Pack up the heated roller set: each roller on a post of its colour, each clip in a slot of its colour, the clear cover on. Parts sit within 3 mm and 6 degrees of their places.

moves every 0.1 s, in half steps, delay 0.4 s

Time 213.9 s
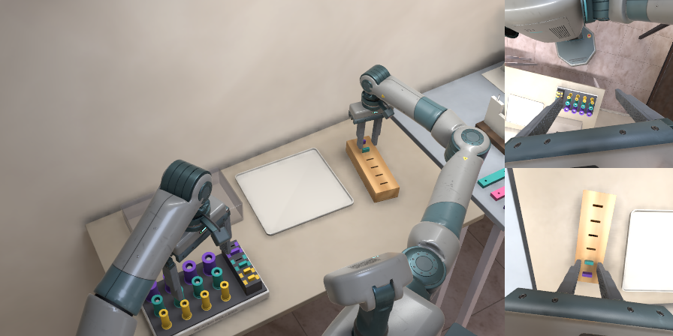C548 R577870607500600500404500472038e630809540 L463770424500600500435500424128e428735353

R501538496
R501534496
R501522498
hold
R501502498
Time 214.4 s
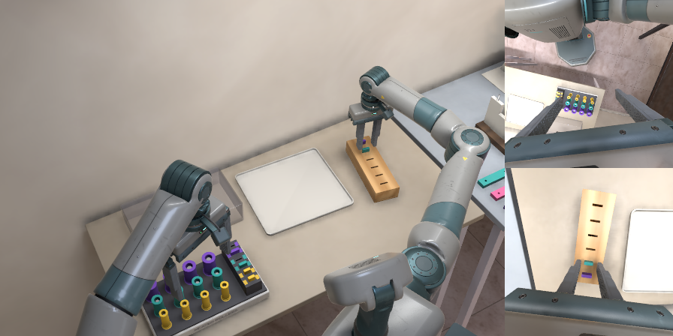C548 R577872607500600500404500472038e630809540 L463770424500600500435500424128e428735353

hold
R501498496500500500461
hold
hold
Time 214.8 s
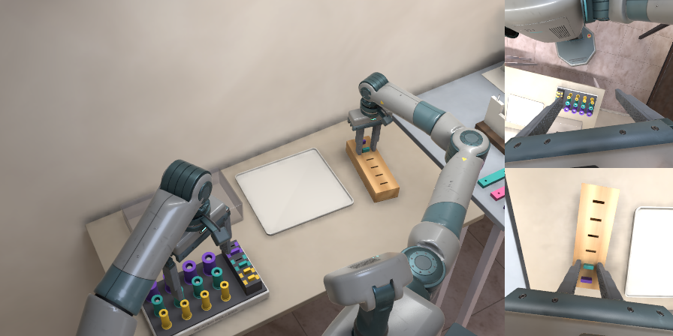C548 R577877607500600500404500472038e630811540 L463770424500600500435500424128e428735353

hold
R501492498
R501468498
R499438498
